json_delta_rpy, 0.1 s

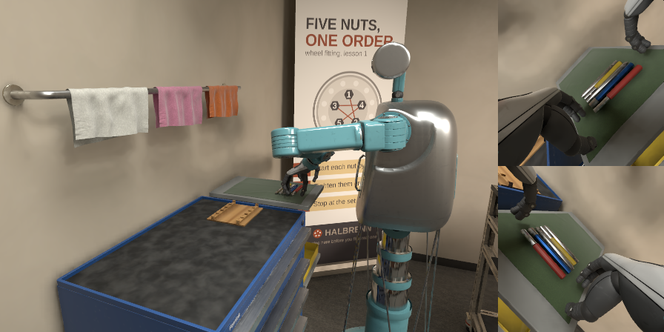R 404 -161 997, 1 0 -100, 99 14 1, 42, tips 15 19 124, 21 75 125, 4 76 125. L 394 47 996, 2 0 -100, -100 4 -2, 42, tips 15 -19 124, 21 -75 125, 4 -75 125. Base. Camera -27 1288 1439, 44 -86 -24, -89 -46 -1

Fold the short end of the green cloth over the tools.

{"right": {"position": {"x": -0.1, "y": 0.0, "z": -3.9}}, "left": {"position": {"x": 0.1, "y": 0.0, "z": -3.7}}}
